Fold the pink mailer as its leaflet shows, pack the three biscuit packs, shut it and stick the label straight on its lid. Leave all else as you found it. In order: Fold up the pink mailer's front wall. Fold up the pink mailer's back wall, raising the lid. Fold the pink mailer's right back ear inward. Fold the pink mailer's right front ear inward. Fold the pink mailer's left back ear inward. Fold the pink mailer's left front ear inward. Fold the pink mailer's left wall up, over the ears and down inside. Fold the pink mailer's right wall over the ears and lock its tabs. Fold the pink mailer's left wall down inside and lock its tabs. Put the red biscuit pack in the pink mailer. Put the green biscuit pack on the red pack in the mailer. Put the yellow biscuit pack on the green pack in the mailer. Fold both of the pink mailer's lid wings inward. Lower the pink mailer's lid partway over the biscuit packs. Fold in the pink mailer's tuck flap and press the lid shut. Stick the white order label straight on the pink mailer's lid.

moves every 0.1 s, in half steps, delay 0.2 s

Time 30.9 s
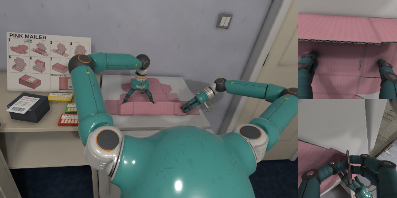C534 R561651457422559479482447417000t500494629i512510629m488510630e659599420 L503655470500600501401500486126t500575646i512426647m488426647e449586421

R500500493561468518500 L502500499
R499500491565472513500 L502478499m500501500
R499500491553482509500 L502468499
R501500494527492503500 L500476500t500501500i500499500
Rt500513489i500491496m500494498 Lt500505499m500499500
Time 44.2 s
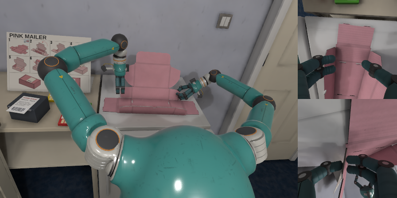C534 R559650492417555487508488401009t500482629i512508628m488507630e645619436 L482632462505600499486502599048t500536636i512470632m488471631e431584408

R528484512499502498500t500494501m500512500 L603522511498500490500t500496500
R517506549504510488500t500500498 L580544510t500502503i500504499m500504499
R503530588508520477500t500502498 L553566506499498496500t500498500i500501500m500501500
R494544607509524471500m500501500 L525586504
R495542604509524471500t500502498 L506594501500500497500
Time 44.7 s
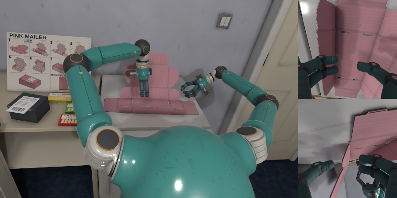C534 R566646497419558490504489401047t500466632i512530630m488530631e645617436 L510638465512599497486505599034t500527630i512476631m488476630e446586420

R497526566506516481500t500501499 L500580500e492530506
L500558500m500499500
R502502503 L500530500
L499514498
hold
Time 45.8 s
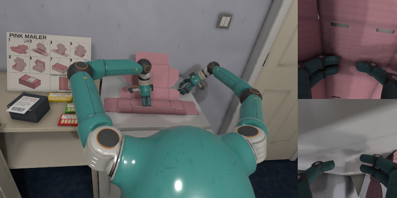C534 R566655517431572505487495401049t500466631i512532632m488533632e632616444 L513658466513599497486505599032t500525629i512476630m488475630e447594423

R506500498500506500500 L493500517t500500499i500501499
R507502500500506500500 L499504506i500501499
R506502501500506500500 L500514500
R504500499500506500500 L500520500
R503500500 L500516500
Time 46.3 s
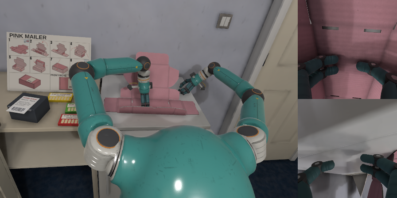C534 R567655517431572508484495401050t500466631i512533632m488533632e634616443 L512657469513599496491505599033t500526630i512475631m488475630e448595424

Lt500500501
hold
Lm500501500
R496500501 Lt500498500i500502500m500503499
R470500496499498508500
R445500488498496518500
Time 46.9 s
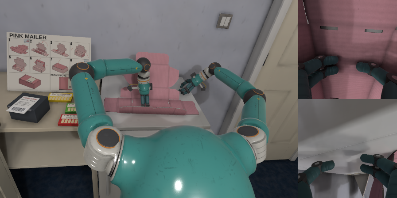C534 R568655517431572510481495402050t500466631i512533632m488533632e635616442 L512658469513599497491504600033t500525628i512475629m488476630e448595424

R447498469492494523500e501516502
R463490450483490524500 Li500501501
R478488437474488523500 Lm500499500
R483488431469486519500 Li500501502
R477488436464484515500m500501499 Lm500499501
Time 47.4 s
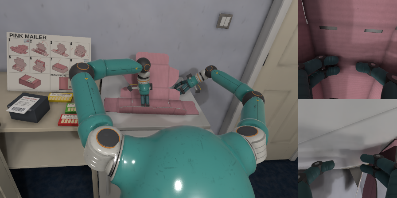C534 R557653511421561502487486402050t500466631i512533632m488533632e635619442 L512659469513599497491504600030t500524627i512476628m488478629e448595424

R464488445460482513500 Lt500500502i500500502
R445492468459484507500 Lm500499501
R436496489462490502500 Lt500501502
R452498497477496502500m500503502
Rm500503502 L502512499499502498500
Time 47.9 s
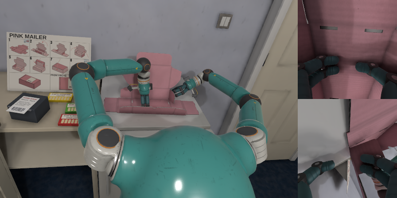C534 R549650495415545473504454412048t500466631i512533632m488531630e631623444 L512658469512599497491504600030t500524628i512476629m488477630e448595424

R500502503
Rm500501501 Lm500499500
hold
Rm500500501
Rm500499500
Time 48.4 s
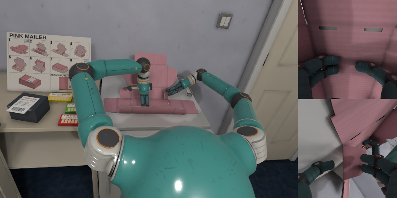C534 R543649494415542466506445417050t500466631i512533632m488534632e624624446 L512658469513599497492504600030t500524628i512476629m488477631e447595424

R498500501t500504498i500496499m500499500
R488500501507500500500i500495499
R478498501517502500500m500499500
R480496497523508501500i500494500
R488496494526512502500t500508500i500495500
R493498493527514500500t500507500i500495499
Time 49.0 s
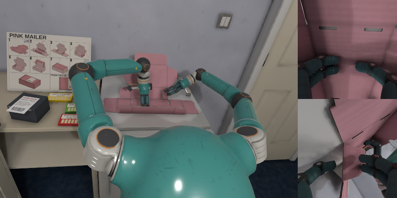C534 R541649494415544469505450414045t500470629i512529631m488534632e625624446 L512658469513599497492504600030t500524628i512476629m488476631e447595424

R495498493526514499500t500505500i500494499
R498500494524514500500i500499500
R499500496522514499500t500501498i500497499m500495499
R501500494520512498500t500507496i500494497m500490497
R501502494519510499500t500511494i500490496m500487496
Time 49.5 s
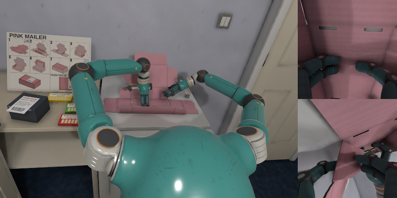C534 R538649493413548491494472404035t500476629i512523630m488534632e637622441 L512658469513599497492504600030t500524628i512476629m488476631e447596424

R501502494517510500500
R502502496516510498500t500509497i500491498m500492497
R500502497515506497500t500507499i500492499m500494498
R499502498513502498500t500507499i500493499m500495498
Rt500506499i500494499m500496499
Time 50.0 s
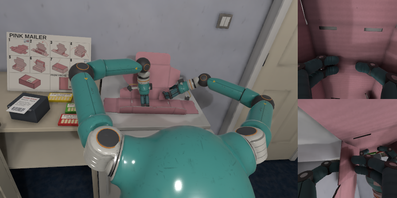C534 R538649492413549509484489402015t500485625i512514627m488520628e644619436 L512658469513599497492504600030t500524628i512476629m488476631e447596424

R500502500502500499500t500504500i500495500m500497500
Rt500505499i500493498m500497500
Rt500506498i500492497m500497500
R497504502t500506497i500491496m500497499
Rt500509496i500489495m500494498
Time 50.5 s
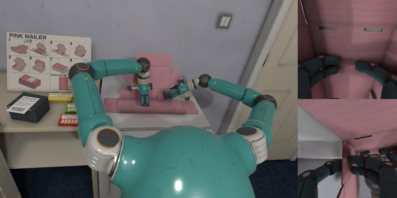C534 R539648491414550513483496402006t500489626i512511629m488514627e645618435 L512658469513599497492504600030t500524628i512476629m488476631e447596424

hold
Ri500489496
Rt500509496i500488496m500494498
hold
Rt500507497i500491497m500495498
R497504500497500500500t500503499i500497499m500499499
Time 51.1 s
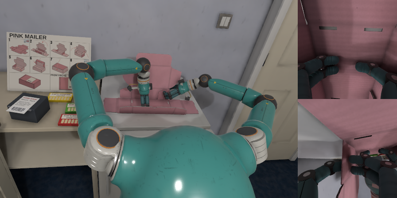C534 R539648491414550512483496401005t500490627i512511629m488513628e645618436 L512658469513599497492504600030t500524628i512476629m488476631e447596424

R500504500494500502500t500499500i500501500m500501500
R503502500491502501500t500498500i500503500m500503500
R508500501490502502500t500497500i500504500m500504500
R515498504490500502500t500496500i500505500m500505500
R523498506488500501500t500486501i500513500m500514501e505494497
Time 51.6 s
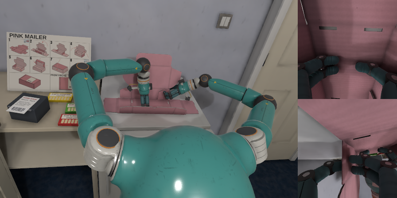C534 R539648491414550510483492402008t500488628i512511630m488514628e645618436 L512658469513599497492504600030t500524628i512476629m488476631e447596424

R533496506491500501500t500482500i500513500m500517501
R541494503494500502500t500484501i500511501m500515502
R553498502t500495501m500506502
R563496495500496497500t500501501m500498501
R559494466511478480500t500503500m500494500
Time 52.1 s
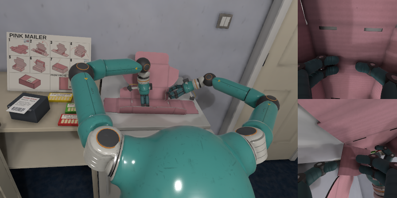C534 R546648492413549506483483403042t500470629i512525630m488532630e648618433 L512658469513599497492504600030t500524628i512476629m488476631e447596424

R550488436522460465500
R544488420528452456500m500497500
R542488417528448453500
R541488415527448454500
R541488415527448454500
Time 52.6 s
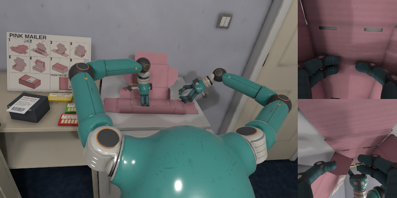C534 R561645480426567495505498400040t500471629i512528631m488528630e655610427 L512658469513599497492504600030t500524628i512476629m488476631e447596424

R541488415527448452500
R540490418527448454500e500464490
R536498426522444465500
R531508437514436475500
R524518451505432487500
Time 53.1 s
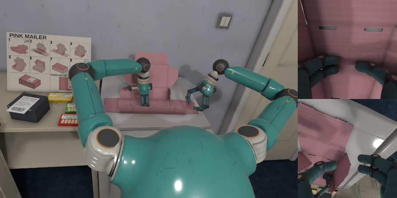C534 R573643456464593489552510415040t500471629i512528631m488528631e656601423 L512658469513599497492504600030t500524628i512476629m488476631e447596424

R514526464500430493500
R485538479495438496500
R459546494496452498500
R458528527499484498500e458518544
R468502552500516500500e465500530
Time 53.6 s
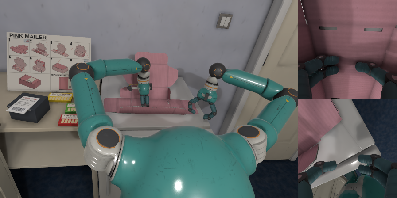C534 R578649444485597481592506461040t500471629i512528631m488528631e654602426 L512658469513599497492504600030t500524628i512477629m488476631e447596424

R465488551504546502500
R454486535504564502500
R446486524503574505500
R444490517500576507500
R445494512501574509500
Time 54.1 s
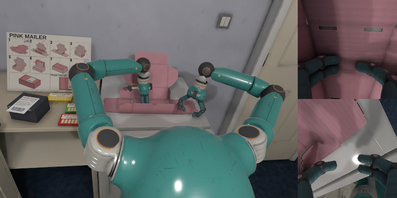C534 R567650453482597485582507444039t500471629i512528631m488528631e646603434 L512658469513599497492504600030t500524628i512476629m488476631e447596424

R447498505504572512500
R454504501511570519500t500500501
R464510498517564520500e510488490
R482508498510540515500e507494493
R493502500e505498497
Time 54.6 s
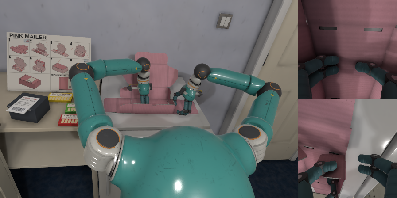C534 R552649456468594507527516405039t500471629i512528631m488528631e643602435 L512658469513599497492504600030t500524628i512476629m488476631e447596424

Rt500499500
R500502500500500500500
R500502500
hold
Rt500504500i500496500m500496500
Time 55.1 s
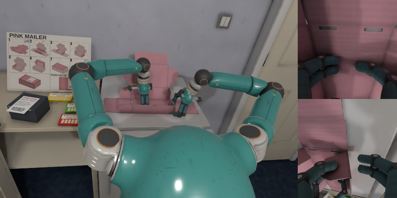C534 R550649456464592517509522403040t500471630i512528631m488528631e644601434 L512658469513599497492504600030t500524628i512476629m488476631e447595424

R491500504497500500500t500505500i500495500m500495500
R483502507i500495500m500495500
R480502507494500499500t500503500i500495500m500495500
R480502507493500497500i500495500m500495500
R482502505492500499500t500497500i500495500m500495500
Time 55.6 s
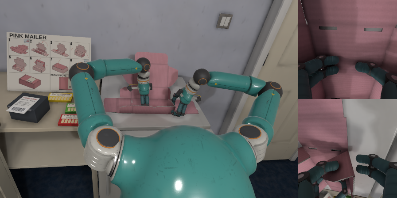C534 R548649456464592516509521403031t500475629i512523631m488524630e643601436 L512658469513599497492504600030t500524628i512476629m488476631e447595424

R482504505493500500500i500495500m500501500
R483504504493500500500i500495500m500501500
R484504502492500499500t500504499i500499499m500498499
R487504502492500499500t500508498i500497498m500494498
R492504503492500499500t500511496i500494497m500491497
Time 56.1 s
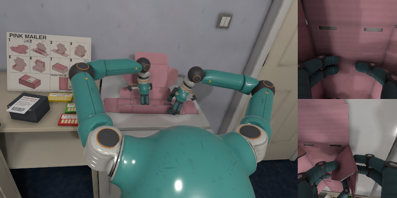C534 R543650457465593510509514401029t500473629i512518631m488521631e637602439 L512658469513599497492504600030t500524628i512476629m488476631e448595424

R498502504493500500500t500509496i500493496
R498502504493500500500t500504498i500495497m500495498
Rt500499501i500499499m500499499
R500500500496500501500t500501502i500496500m500497500
Rt500503501m500496500
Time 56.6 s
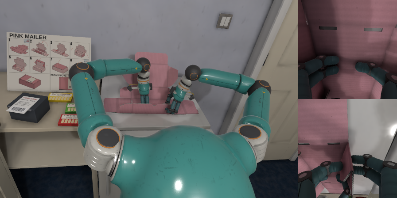C534 R541651457465594503509507401013t500484626i512513628m488514628e635603441 L512658469513599497492504600030t500524628i512476629m488476631e448595424

Rt500503500m500497500
Rt500504499i500495499m500495499
Rt500504498i500494498m500495498
Rt500505498m500494498
Rt500505498i500495498 L500512497
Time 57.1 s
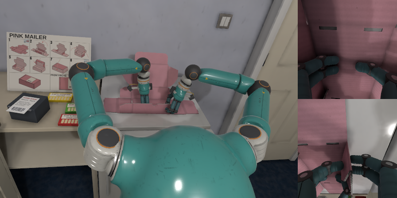C534 R541651457465594501509505401010t500485628i512511629m488512629e635604441 L512658469513599497492504600030t500524628i512476629m488476631e448595424

hold
Rt500505499i500493498m500493498
Rt500504499i500495498m500495498
R501500504502498499500t500501499i500498499m500498499
R503500508504498499500t500499499i500501499m500501499
R506500505510498500500t500497499i500502499m500502499
